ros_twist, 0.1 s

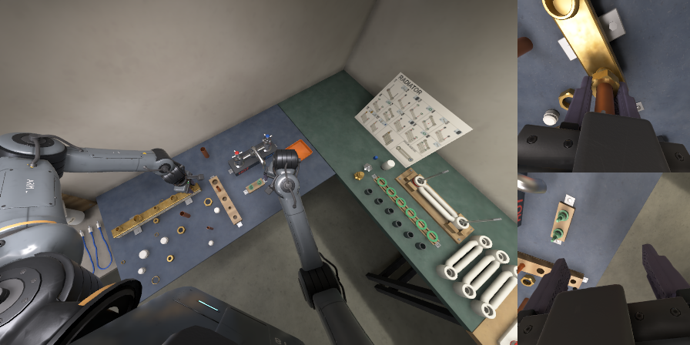R 462 33 232, 0 0 -100, 0 -100 0, 94. L 320 431 82, 0 0 -100, 95 30 0, 30. Base. Head 22 69. Camera 212 21 944, 34 14 -93, 37 -93 0

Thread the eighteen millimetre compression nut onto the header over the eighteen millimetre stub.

right_twist: {linear: {x: 0.000, y: 0.000, z: 0.000}, angular: {x: 0.00, y: 0.00, z: 0.00}}
right_gripper: {position: 0.094}
left_twist: {linear: {x: 0.000, y: 0.000, z: 0.000}, angular: {x: 0.00, y: 0.00, z: 0.00}}
left_gripper: {position: 0.041}
cmd_vel: {linear: {x: 0.000, y: 0.000}, angular: {z: 0.00}}
head: {pan: 0.00, tilt: 0.00}
